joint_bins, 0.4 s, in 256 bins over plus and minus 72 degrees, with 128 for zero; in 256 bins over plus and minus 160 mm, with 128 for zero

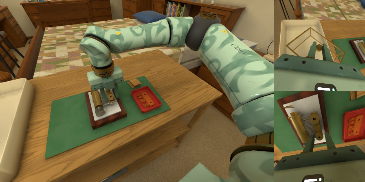R joints 117 29 -99 101 -113 103 44, 521 -108 888, -1 0 -100, -10 -100 0, 35. L joints 65 71 -32 114 -121 67 -8, 608 325 993, 74 -36 -57, -44 -90 0, 21. Torso joints 189. Base. Head -31 45. Camera 206 -42 1223, 60 -37 -71, -52 -86 0

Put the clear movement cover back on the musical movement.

133 127 121 128 135 121 45 82 128 128 128 128 128 128 128 0 128 128 128 128 128 128
